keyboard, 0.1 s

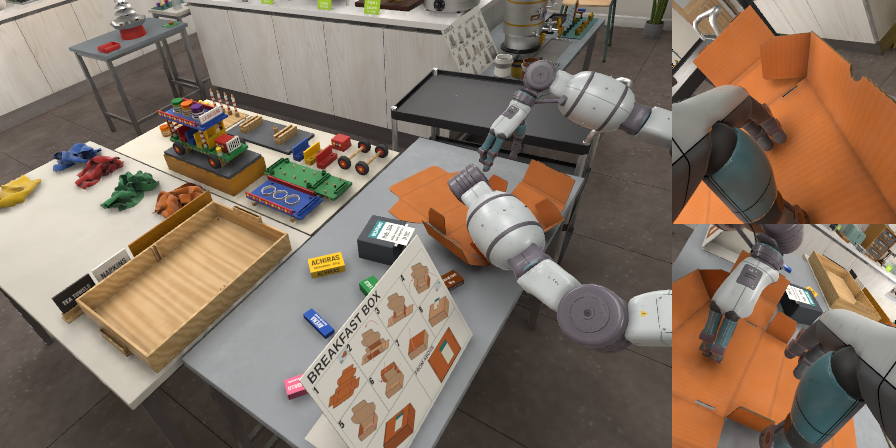R 421 809 1212, -6 100 -3, -87 -7 -49, 86, tips 22 10 153, 30 128 154, 6 104 154. L 358 937 1035, -5 100 9, -82 1 -57, 87, tips 21 -4 153, 30 -111 154, 6 -112 155. Base. Camera 959, -7 64 77, 99 11 0

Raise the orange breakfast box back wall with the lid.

R> a1 f7 w1 x5 thumb 0 2 0 middle 0 -2 0
